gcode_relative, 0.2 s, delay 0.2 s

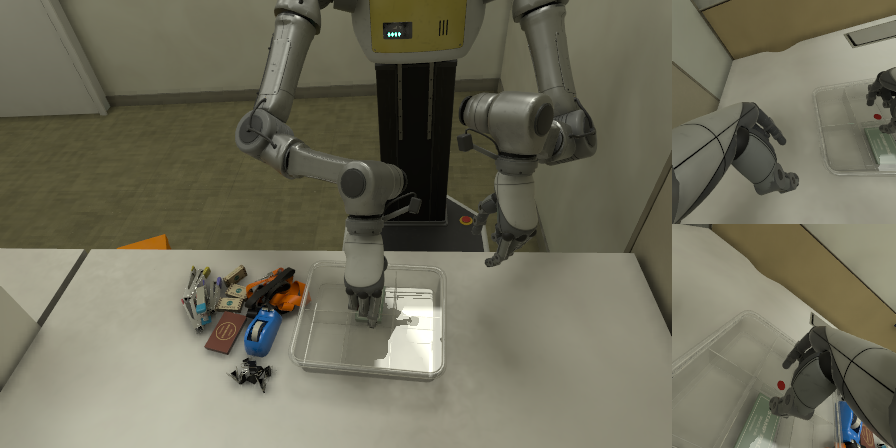R 727 -83 825, 1 0 -100, 100 -5 1, 31, tips 13 18 134, 16 84 135, 7 47 80, -11 43 71. L 643 112 903, -17 -31 -94, -91 -32 27, 31, tips 13 -18 134, 17 -83 136, 7 -47 80, -11 -44 71. Camera 1240 -20 1546, -70 -15 -69, -11 99 -11

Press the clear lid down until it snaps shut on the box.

T1 G91 G1 X0.3 Y0.4 Z-2.8 A0.1 B0.0 C0.5 S32.0
T2 G91 G1 X0.0 Y0.1 Z0.0 A0.0 B0.0 C0.0 S30.8
